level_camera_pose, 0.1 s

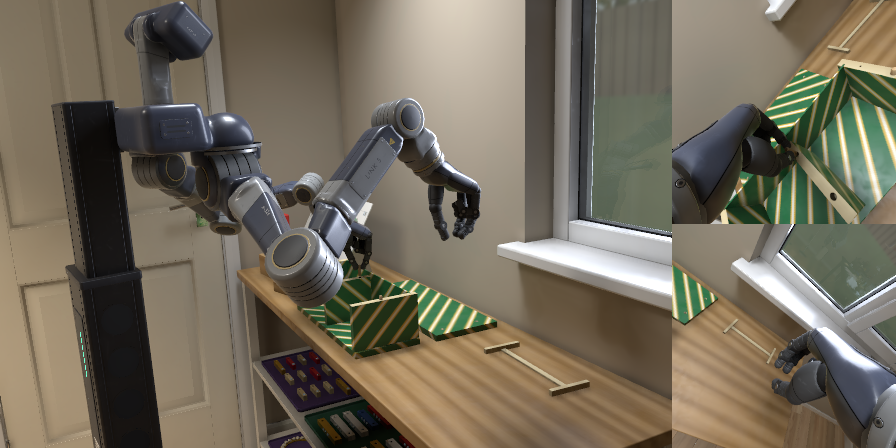R 197 238 1055, 0 100 0, 92 0 40, 14, tips 15 32 125, 23 61 126, 6 61 126, -10 40 66, -22 39 60. L 36 410 1492, 2 100 -1, -100 2 -5, 0, tips 15 -38 124, 16 -56 125, 6 -45 63, -10 -42 56, -22 -42 51. Base. Camera 1330, -1 20 98, 100 6 0
R549559514500600500592500540014t500500500i500500500m500500500r500500500l500500500 L509603623502600499400502495000t500500500i500500500m500500500r500500500l500500500 B500500500

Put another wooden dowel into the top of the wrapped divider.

R549559514500600500592500540015l501500499 Lt502489496i502510496
